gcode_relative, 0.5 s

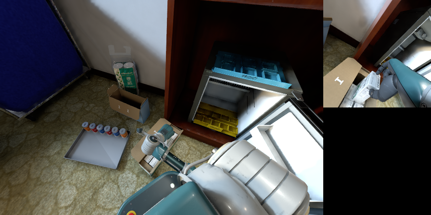R 373 -240 258, 10 -27 -96, 33 -90 28, 31, tips 15 14 124, 15 76 125, 7 45 62, -10 43 56, -22 42 51. Base. Head -32 52. Camera 114 -41 939, 52 -33 -79, -53 -85 0

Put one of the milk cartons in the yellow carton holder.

G91 G1 X0.0 Y0.0 Z0.0 A0.0 B0.0 C0.0 S44.7
M100 (thumb) -0.1 -7.3 0.0
M100 (index) -0.3 12.3 0.0
M100 (middle) 0.0 -2.0 9.2
M100 (ring) 0.2 -4.0 5.2
M100 (little) 0.4 -3.6 5.1
